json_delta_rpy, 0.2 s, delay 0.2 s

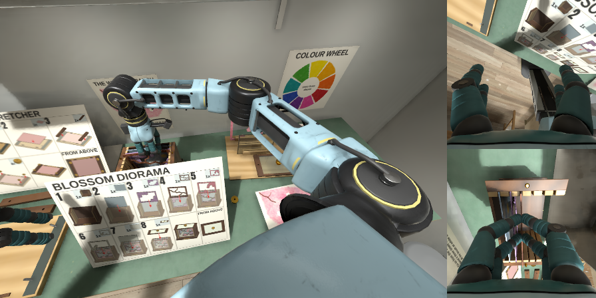R 542 -54 965, -2 2 -100, -88 47 2, 0, tips 19 -6 130, 19 6 131, -19 6 130, -19 -5 131. L 338 218 1125, 0 0 -100, 0 -100 0, 112, tips 19 66 131, 19 -66 131, -19 -66 131, -19 66 131. Base. Head -36 51. Camera 115 -44 1402, 51 -38 -77, -59 -80 0

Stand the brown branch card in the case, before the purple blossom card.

{"right": {"grip": 0.11, "thumb": {"thumb_x": 0.0, "thumb_y": -9.8, "thumb_z": 0.4}, "index": {"index_x": 0.0, "index_y": 9.9, "index_z": -0.2}, "middle": {"middle_x": 0.0, "middle_y": 9.2, "middle_z": 0.3}, "ring": {"ring_x": 0.0, "ring_y": -11.7, "ring_z": -0.3}}}
